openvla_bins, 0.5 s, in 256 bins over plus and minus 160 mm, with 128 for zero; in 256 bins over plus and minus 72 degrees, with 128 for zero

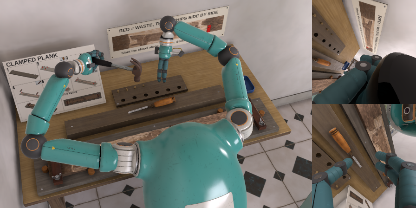R 30 -121 1620, -9 93 37, -14 36 -92, 44, tips 0 -31 146, 12 29 146, -12 30 147. L -234 -195 1566, 49 -30 82, -2 -94 -33, 0, tips 0 2 139, 12 34 63, -12 33 63. Base. Camera 1376, 0 -64 -77

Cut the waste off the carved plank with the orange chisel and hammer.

136 167 176 175 100 98 88 128 128 128 128 128 128 128 128 128 58 157 114 125 101 91 0 128 128 128 128 128 128 128 128 128 128 128 128
